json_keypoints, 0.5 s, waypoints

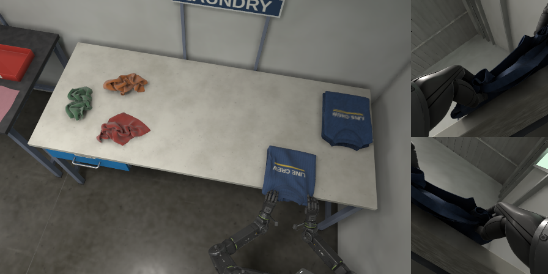R 572 -113 813, 98 21 0, 0 0 100, 0, tips 18 46 99, 17 69 108, 0 46 108, -11 56 103, -23 58 92. L 570 59 812, 98 -20 0, 0 0 -100, 3, tips 15 -32 104, 19 -47 106, 4 -47 105, -12 -43 104, -24 -42 92. Base. Camera 0 374 2467, 45 7 -89, 19 -98 2
{"right": {"points": [454.4, -138.5, 813.2, 571.6, -113.0, 803.2, 571.6, -113.0, 823.2], "thumb": [17.8, 45.8, 99.1], "index": [17.2, 69.4, 108.1], "middle": [0.4, 45.7, 108.0], "ring": [-10.9, 56.2, 102.5], "little": [-23.3, 57.6, 92.0]}, "left": {"points": [452.1, 82.6, 811.9, 569.8, 58.7, 801.2, 569.7, 58.7, 823.8], "thumb": [14.5, -31.7, 103.7], "index": [19.2, -46.8, 106.0], "middle": [4.0, -47.1, 105.2], "ring": [-11.7, -43.1, 103.5], "little": [-23.7, -42.3, 91.9]}, "base": [0.0, 0.0, 0.000]}

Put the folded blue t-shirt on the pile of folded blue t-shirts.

{"right": {"points": [456.9, -139.1, 833.4, 573.9, -113.6, 821.0, 574.3, -113.6, 841.0], "thumb": [16.5, 57.7, 91.6], "index": [17.5, 67.0, 108.3], "middle": [4.2, 31.0, 100.5], "ring": [-10.6, 56.3, 102.5], "little": [-23.3, 57.6, 91.9]}, "left": {"points": [454.6, 81.6, 831.4, 572.1, 57.8, 820.3, 572.3, 57.7, 840.3], "thumb": [16.1, -58.8, 90.4], "index": [16.2, -28.8, 98.0], "middle": [4.2, -38.2, 101.0], "ring": [-10.8, -40.8, 102.4], "little": [-23.6, -41.9, 91.8]}, "base": [-0.2, 0.0, 0.000]}
